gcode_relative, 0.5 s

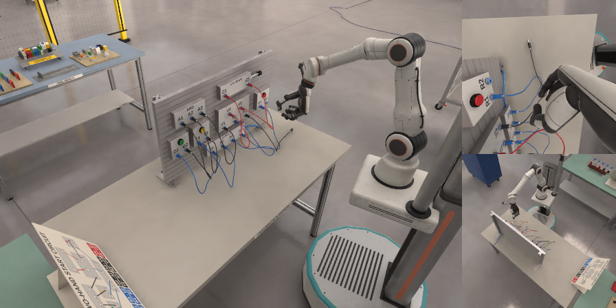R 638 -107 207, 67 51 -54, -44 -31 -84, 9, tips 25 45 155, 25 89 157, 9 62 105, -14 57 94, -30 55 84. Base. Camera 130 1257 1093, 39 -68 -63, -86 -51 1

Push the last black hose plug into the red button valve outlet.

G91 G1 X-37.0 Y-82.7 Z-67.0 A-27.3 B13.8 C-11.8 S9.6
